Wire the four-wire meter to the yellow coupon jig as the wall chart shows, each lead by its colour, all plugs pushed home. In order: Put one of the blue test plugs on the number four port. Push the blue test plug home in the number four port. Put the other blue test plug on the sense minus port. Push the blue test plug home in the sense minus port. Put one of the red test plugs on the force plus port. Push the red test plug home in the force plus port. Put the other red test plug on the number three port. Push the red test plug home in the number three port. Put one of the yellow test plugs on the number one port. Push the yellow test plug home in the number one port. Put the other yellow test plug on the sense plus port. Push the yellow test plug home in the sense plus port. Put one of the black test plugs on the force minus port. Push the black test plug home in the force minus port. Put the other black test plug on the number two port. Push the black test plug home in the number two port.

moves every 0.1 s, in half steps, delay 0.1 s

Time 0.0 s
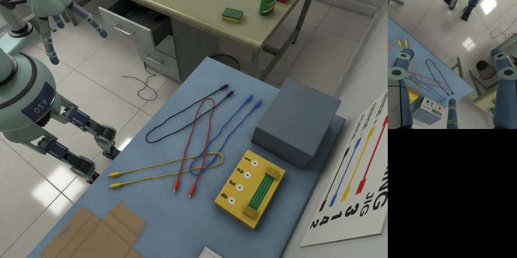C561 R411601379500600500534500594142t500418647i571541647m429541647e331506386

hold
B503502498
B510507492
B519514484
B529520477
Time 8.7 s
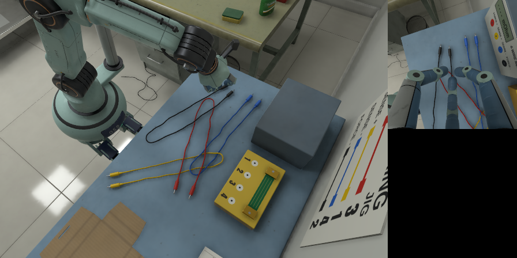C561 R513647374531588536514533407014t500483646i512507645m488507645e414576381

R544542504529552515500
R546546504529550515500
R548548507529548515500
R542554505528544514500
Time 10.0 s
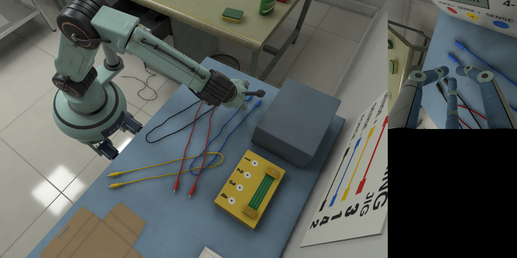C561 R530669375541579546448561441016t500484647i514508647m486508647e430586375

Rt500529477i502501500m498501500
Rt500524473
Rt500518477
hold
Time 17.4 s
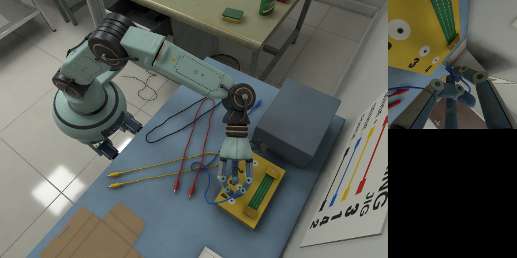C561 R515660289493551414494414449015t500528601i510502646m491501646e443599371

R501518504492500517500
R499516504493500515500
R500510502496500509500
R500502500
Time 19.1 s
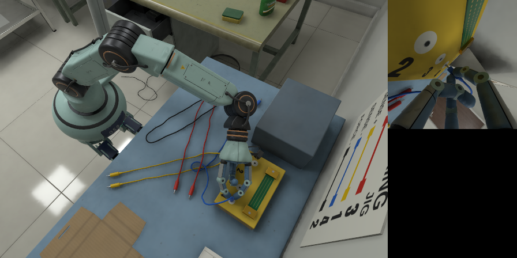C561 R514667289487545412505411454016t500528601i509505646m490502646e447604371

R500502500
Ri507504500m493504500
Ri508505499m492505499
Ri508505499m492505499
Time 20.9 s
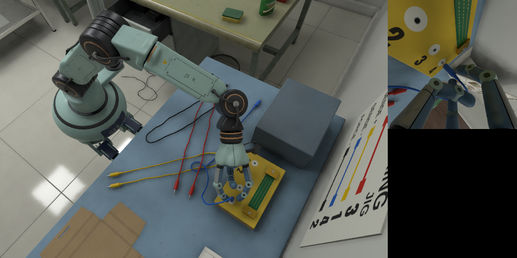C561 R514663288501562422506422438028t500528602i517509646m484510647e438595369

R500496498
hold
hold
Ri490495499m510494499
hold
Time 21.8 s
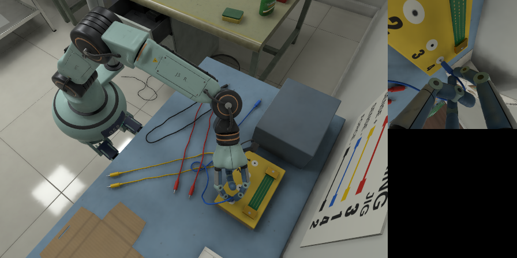C561 R514662287505567426506425434017t500528602i509505647m490505647e436593369

Ri486493494m515493493
Rt500500498i484493491m517494491
Ri482493489m520495488
Rt500500499i482496490m520498489
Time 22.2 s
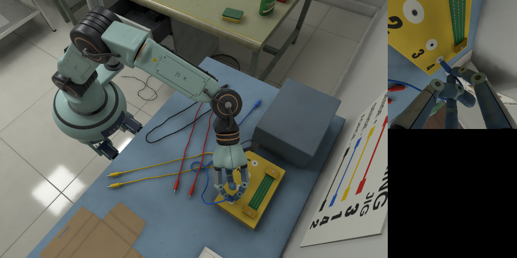C561 R514661287505567426506425434014t500528602i508502647m491502647e436593369

hold
hold
R502510500
R503518503
R502522502
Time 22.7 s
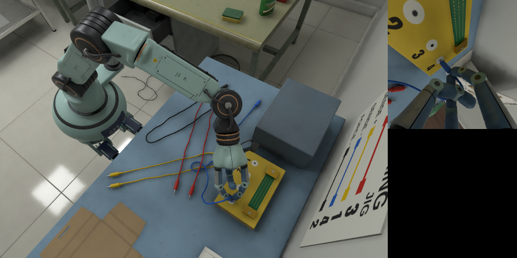C561 R514662288505566425506425434013t500528601i508502647m492502647e436593369

R500522500t500500502i495501497m505501497
R500520498t500500499i494500495m507498495
R501518496i492498495m509496494
R500514498i489494492m513492491
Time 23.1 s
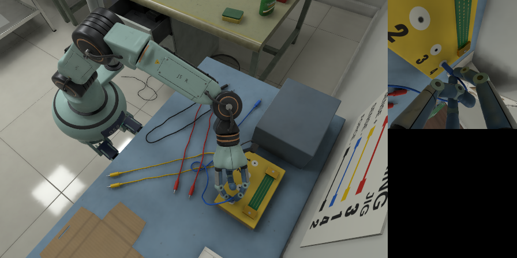C561 R514664288505566425506425434017t500528602i509507647m491507647e437594369

Ri486491491m515489490
R498510500t500500501i486490492m513489492
hold
hold
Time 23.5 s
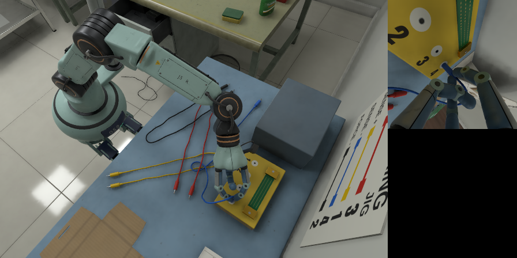C561 R514665288505566425506425434015t500528600i509504645m492504645e437594369

hold
Rt500500501i508505499m492505499
hold
Rt500500499i508505499m492506499
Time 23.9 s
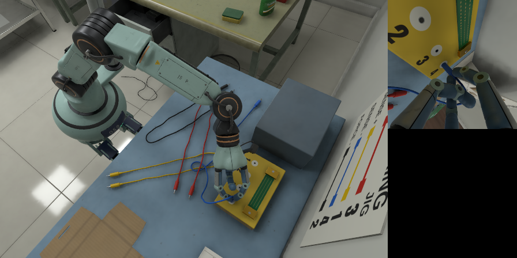C561 R514665288505566425506425434016t500528601i509504645m491503645e437594369

Ri509505500m491506499
Ri503502501m496503501
Ri500501502m499501502
Rt500500501m502500503
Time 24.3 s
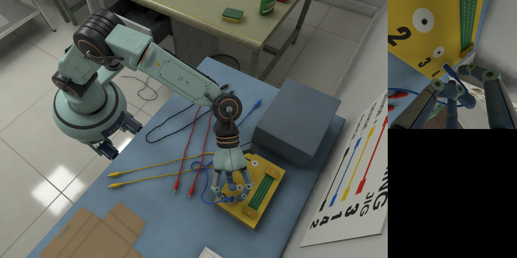C561 R514666288505567426506425434031t500528600i519510645m481510644e437594369

hold
Rt500500502
hold
Ri499500500m501500500
hold
R500498502
R499484512
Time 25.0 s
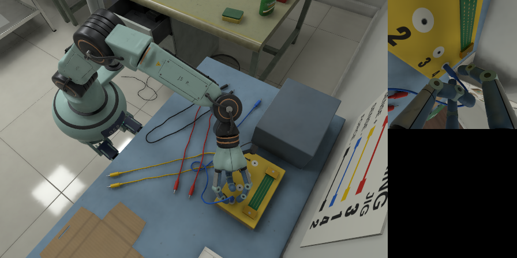C561 R514666288505567426506425434029t500528602i517510646m483510647e437594369

R498466528502500498500
R491438551512504494500
R484416570521508486500
R480408588531512480500
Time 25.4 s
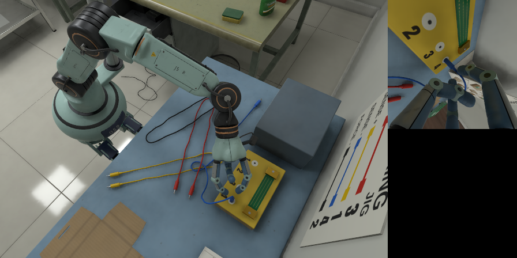C561 R513658294506569428504428431028t500528602i517510646m483510647e433590372

R478416600540514478500
R487440614548516476500
R499464623552520477500
R514482628556522478500
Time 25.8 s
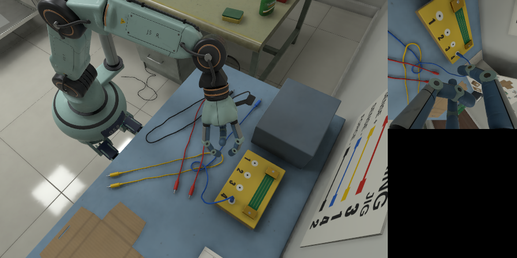C561 R509642317513585449486450414028t500528602i517510646m483510647e421579379

R529492627560524479500
R545496621560526481500
R559504612561526483500
R572528600562524487500
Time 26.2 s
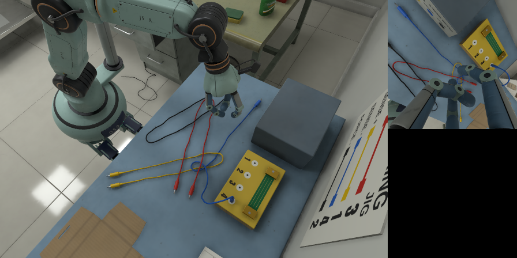C561 R516640345522596483464492407028t500528602i517510646m483510647e419578381

R575556584560524489500
R572588563557522490500
R563608541553520493500
R550610523544516495500
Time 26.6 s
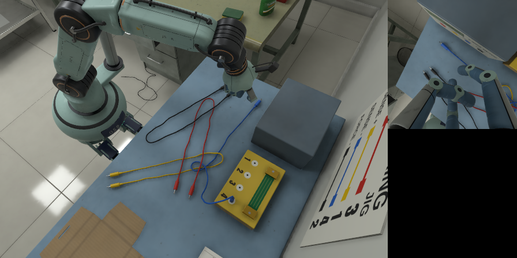C561 R531651365531593520450534420028t500528602i516510646m483510647e430585378

R538598515533512497500
R521570507521508499500
R506546501511504498500
R500524500
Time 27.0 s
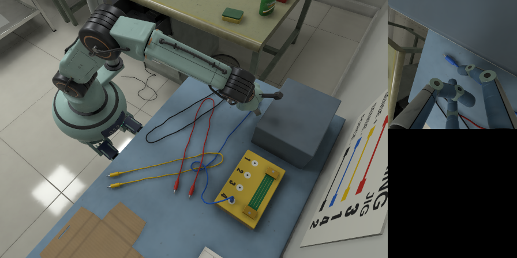C561 R540670369535585540444553436028t500528602i517510646m483510647e439595373

hold
hold
hold
R508502510
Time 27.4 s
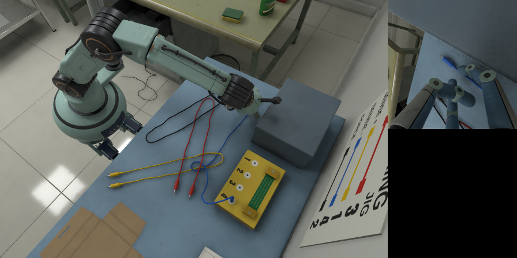C561 R540673369536584541444554437028t500528602i517510646m483510647e440595372

R516506518
R520508521500498500500
R520510521
R515520516
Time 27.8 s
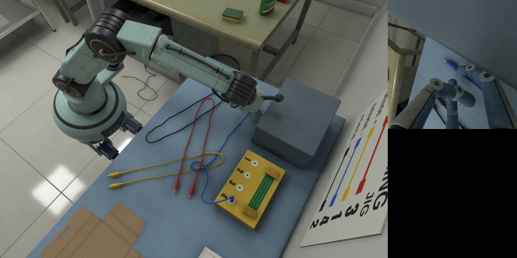C561 R543674372535584541444554437028t500528602i517510646m483510647e442597373

R508524510
R503518507
R502506502
hold
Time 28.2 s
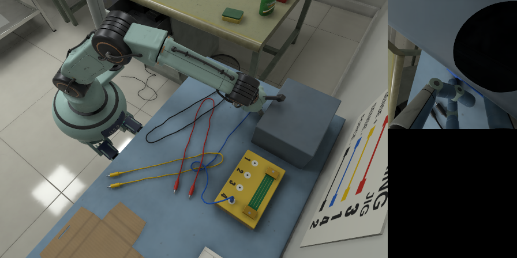C561 R545678375535584541445554437028t500528602i517510646m483510647e444599373

hold
Ri492495501m508495500
Rm509495500
Ri492495500m509495500
Ri493496499m507496499
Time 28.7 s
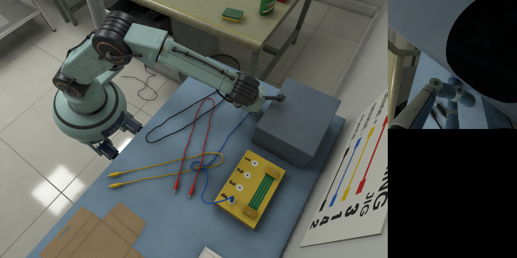C561 R545679375535584541445554437021t500528602i512507648m488507647e444599373

Ri490495496m510495497
Ri486494494m513494495
Ri484495492m515495493
Ri483498491m515498491
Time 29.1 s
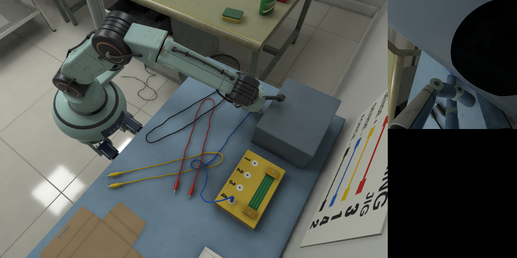C561 R545678375535584541445554437015t500528602i509502648m491502648e444599373

Rt500500499i482500491m514502493
Rt500500498i481503491m513505494
hold
hold
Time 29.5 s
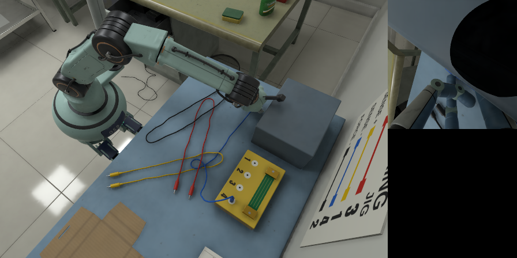C561 R545678375535584541445554437015t500528601i508503647m490503648e444599373

hold
Rt500500501i492496494m511495493
Rt500500502i491496494m513494492
R498502500498500500500m512495493
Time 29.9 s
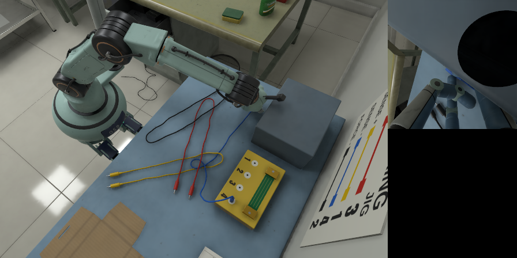C561 R545678375535584541445555437016t500528601i508503647m490504648e444599373

R500500500i490499494m511498494
R500500500500500500500
Rt500500498i491499494m510498494
hold
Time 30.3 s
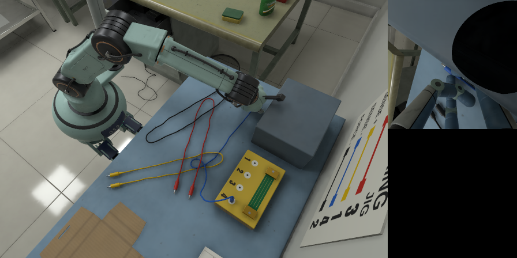C561 R545679375536584541445554437015t500528602i509501646m491502646e444599374

hold
hold
hold
hold
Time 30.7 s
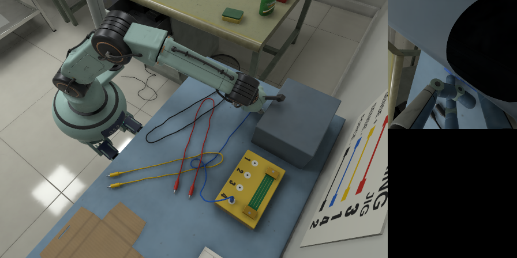C561 R545679375536584541445554437015t500528600i510501645m491502646e444599374

R500480500
R500458500502504500500
R494442499505520503500
R488436497511538507500
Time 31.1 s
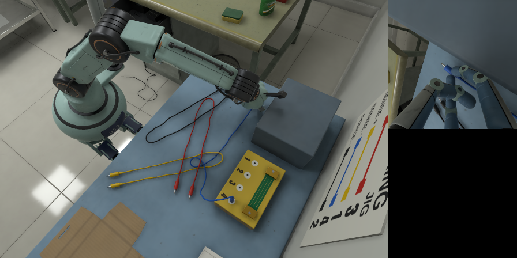C561 R545673375537584541442555439015t500528601i510501645m491502646e443598374

R480442496517552508500
R473452492519558508500
R466466488521558507500
R459480489523558505500
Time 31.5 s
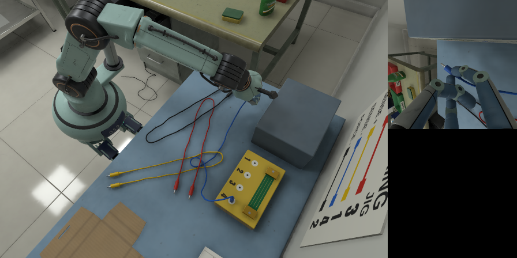C561 R541661373547581534422556473015t500528600i510501645m491502646e433588376

R459498489525556506500
R461512489528554504500
R467528491528554502500
R473538492530554503500
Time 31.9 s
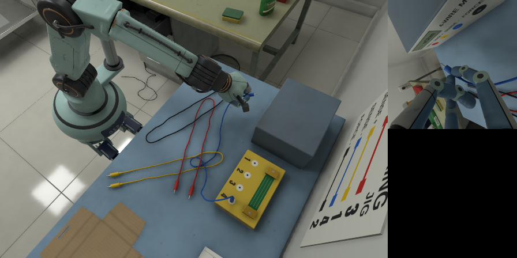C561 R532661371559576528419555521015t500528600i510501645m491502646e421580379

R482546490533554501500
R491546484533552499500
R512532476531544499500
R527520471527536498500
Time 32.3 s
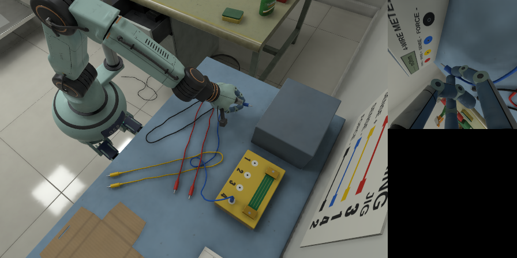C561 R530670368568570521436544563015t500528601i510501645m491502646e418578379

R532508474516522500500
R526502483506510499500
R514498491
hold
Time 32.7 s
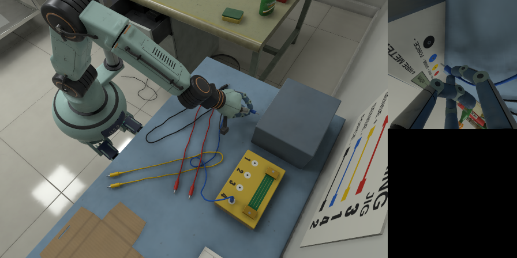C561 R536672363572567518446537576015t500528600i510501645m491502646e423581377

hold
hold
R512496492503504503500
R520494484505506505500
R515498487503504505500
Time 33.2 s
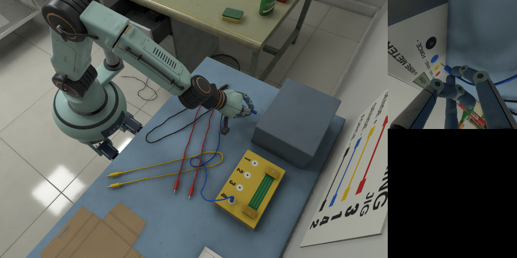C561 R537671362572568518447536577015t500528601i510501645m491502646e424582376

hold
R500498500
hold
hold
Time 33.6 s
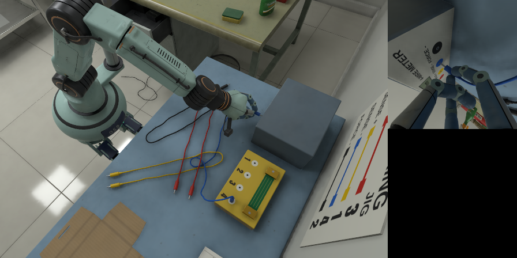C561 R539671360570569518447534578015t500528600i510501645m491502646e425583376

R504502501
R508502502
R508502502
R506500499
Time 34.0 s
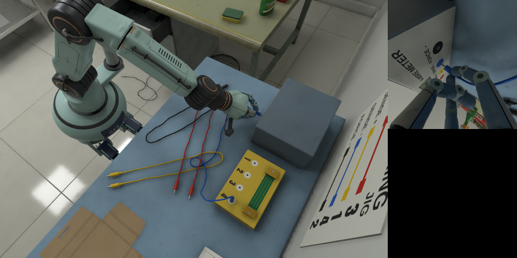C561 R540671361570569518447534578015t500528600i510501645m491502646e426583376

R507500497
R507500495
R508500493
R510498494
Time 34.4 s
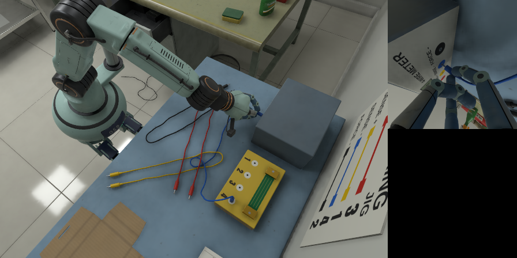C561 R541671360570569518447534578015t500528600i510502645m491502646e427584375

R507500495
R505500497
hold
hold
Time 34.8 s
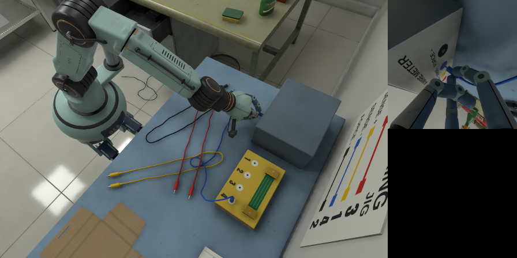C561 R542671359570569518447534578016t500528600i510503646m491503646e428585375

Rt500500502i507504500m493504500
Ri508505499m492505499
Ri508505499m492505499
Rt500500499i508505500m492504500
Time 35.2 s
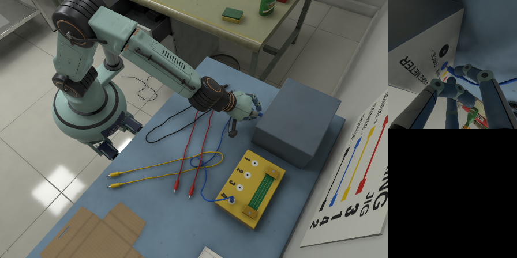C561 R542671359570569518447534578023t500528602i515506645m486506645e428585375

Rt500500498i502502501m497502501
Ri499501502m500501502
Rm502501502
Rt500500501i498500501
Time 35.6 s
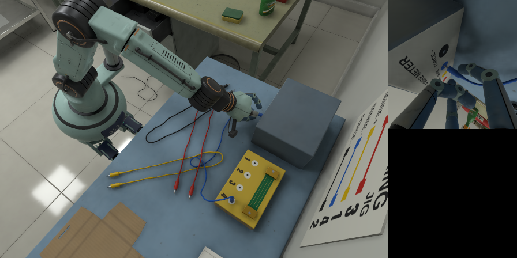C561 R542671359570569518447534578030t500528600i519509646m482509646e428585375

hold
Rt500500502
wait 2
R492504507500502490500
R483508511500506482500
R479510510500508480500
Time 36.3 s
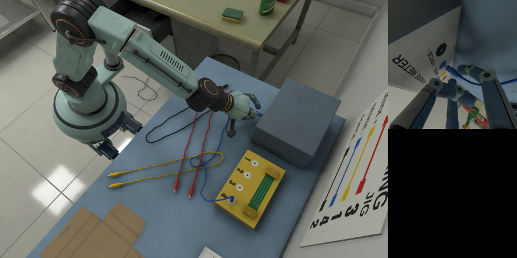C561 R541672360574565517450536579028t500528603i517509647m483509647e427584375

R481510510500508480500
R488508506499506487500
R496502501499502496500
hold
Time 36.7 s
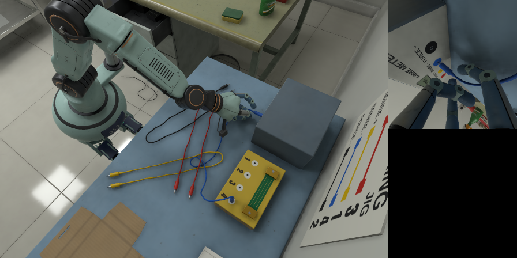C561 R538673362582556513459542581028t500528603i517509647m483510647e425582376

hold
Ri491496500m508495500
Ri490495500m510494499
Ri490495499m510494499
Rm506497498
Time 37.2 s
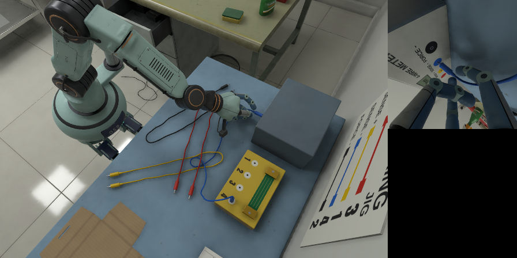C561 R538673362582556513459542581020t500528603i512507647m489506647e425582376

Ri493496497m507497498
Ri489495495m510495496
Ri486493492m513494493
Ri482493490m515494491
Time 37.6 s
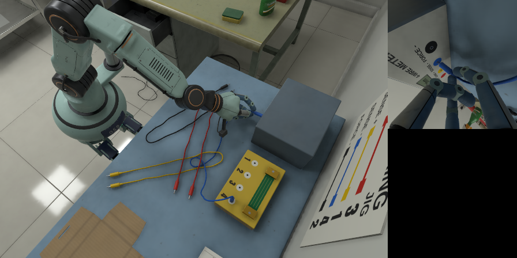C561 R538673362582556513458542581016t500528603i509504647m492504647e425582376

Rt500500498i481493488m516494490
Ri480495489m517496490
hold
hold
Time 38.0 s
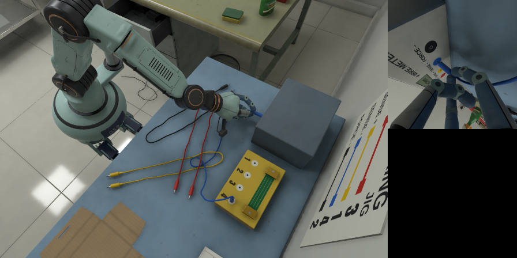C561 R538673362582556513458542581014t500528601i508502646m492502646e424582376

R512498494
R519498490
R519500490
R517498489
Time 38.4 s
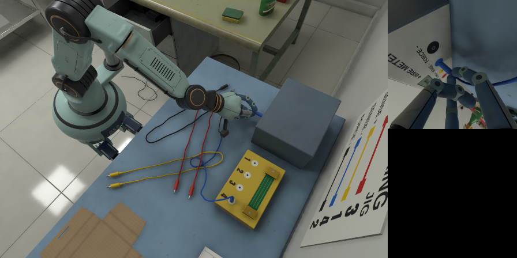C561 R539673361582556513458542581014t500528601i508504647m492503647e425583376

R515500489
R512504490t500500502i497496497m506497497
R512500492t500499500i495494496m509495496
Rt500500499i493491494m513493493
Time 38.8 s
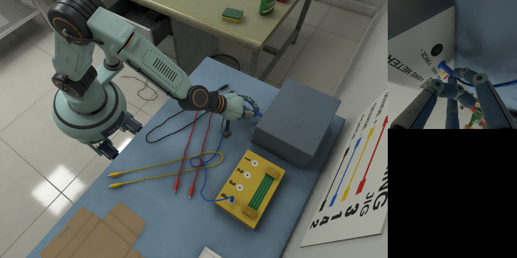C561 R541672360582556514458542581016t500528601i508506647m491505647e426584375

Ri489491492m516492491
Ri485490491
Rt500500501i484491491m517492490
hold
Rt500500502i509505500m491505500
Ri508505499m492505499
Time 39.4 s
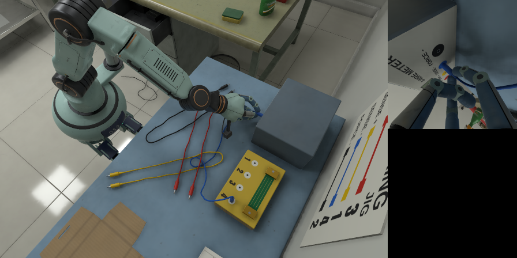C561 R542672360582556514458542581015t500528601i510503646m492504646e427584375

Ri509504499m492505499
Ri509505500m490505500
Rt500500498i503502501m496502501
Ri499501501m500501501
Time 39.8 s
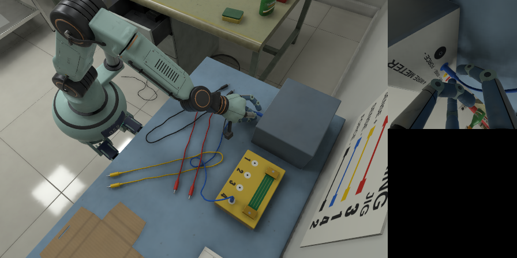C561 R542672359582556513458542581028t500528603i519508645m483509645e427584375

Ri497500501m502499501
Ri497500500
Ri498500500
Rt500500501m501500500
Rt500500502
hold
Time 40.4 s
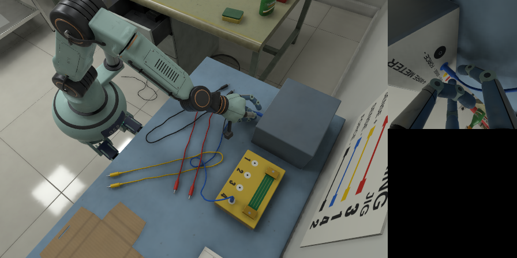C561 R542672359582556513458542581028t500528602i517509646m483510647e427584375

hold
R484490500
R465478500496498499500
R454464496480488500500
R454454494462478504500
